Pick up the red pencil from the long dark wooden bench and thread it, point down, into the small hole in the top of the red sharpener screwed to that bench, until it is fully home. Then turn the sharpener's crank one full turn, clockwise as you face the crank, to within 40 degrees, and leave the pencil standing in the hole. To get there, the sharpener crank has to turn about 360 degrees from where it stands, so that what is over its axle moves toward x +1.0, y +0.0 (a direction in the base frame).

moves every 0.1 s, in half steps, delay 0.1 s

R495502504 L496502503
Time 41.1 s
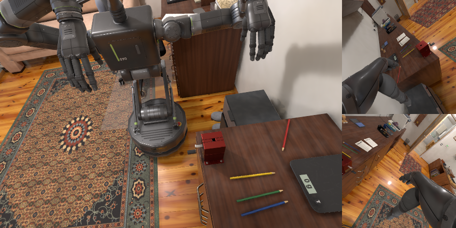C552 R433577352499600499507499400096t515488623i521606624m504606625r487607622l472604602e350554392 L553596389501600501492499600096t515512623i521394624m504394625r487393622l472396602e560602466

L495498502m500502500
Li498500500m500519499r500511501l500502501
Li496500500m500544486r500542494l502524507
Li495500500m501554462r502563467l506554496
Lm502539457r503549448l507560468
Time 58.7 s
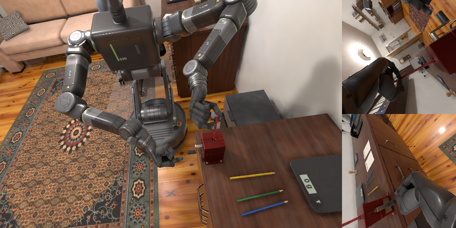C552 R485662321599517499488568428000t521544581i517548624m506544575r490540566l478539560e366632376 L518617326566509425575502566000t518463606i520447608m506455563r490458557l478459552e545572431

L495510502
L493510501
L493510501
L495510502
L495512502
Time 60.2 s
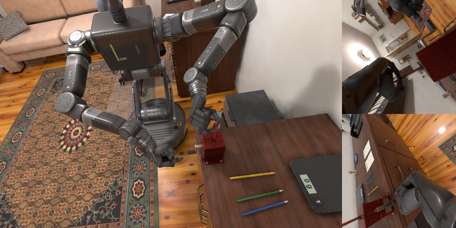C552 R485662321599517499488568428000t521544581i517548624m506544575r490540566l478539560e366632376 L518625326566509425575502566000t518463606i520447608m506455563r490458557l478459552e546576428

L495506502
L496506500
L495506502
R497500505 L496500503
hold
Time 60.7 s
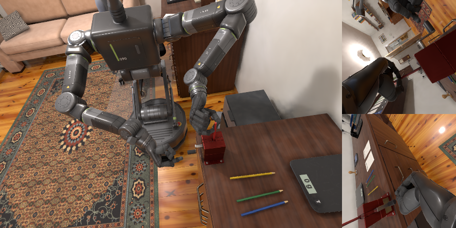C552 R485662321599517499488568428000t521544581i517548624m506544575r490540566l478539560e366632376 L518626326566509425575503566000t518463606i520447608m506455563r490458557l478459552e546577427

hold
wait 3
R500502504 L494498499t501498499i500503498
R504502505 Lt500499500i500501500
R511502506 Lt500501500i500499500
R511500506 Lt500502500i500498500
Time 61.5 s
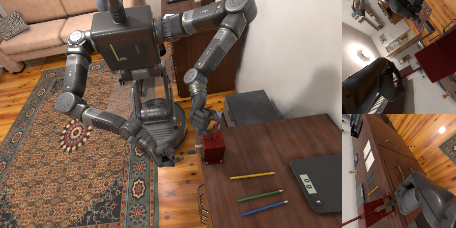C552 R486662321599517499488568428000t521544581i517548624m506544575r490540566l478539560e367632376 L518626326566509425575502566000t518464606i520447608m506455563r490458557l478459552e546576427

R512500507 Lt500503500i500497500
R512500507 L494498503t500504500i500494500m500500502r500501501l500501501
R512502507 L484496514t500508501i499489500m500501505r500500502l501502503
R512502507 L472492528t499513500i498485500m500501507r500501506l500501502
R512500507 L462480539i498487500m500501507l501502503
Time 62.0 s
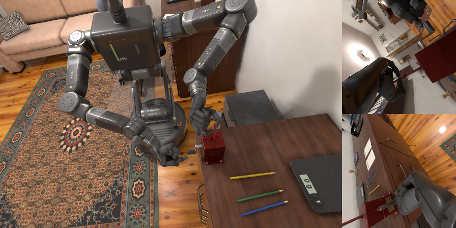C552 R490662321599517499488568428000t521544581i517548624m506544575r490540566l478539560e371632376 L517625328566509425575502566009t518471607i519437608m506456567r490458559l478460554e546576428

R512500507 L458464541i498492500m500500505r500500504l500501505
R511502506 L460450538m500500503r500500502
R511502508 L465444532r500500502
R510502507 L475452523m500500501
R506502505 L480466517r500500501l501500501
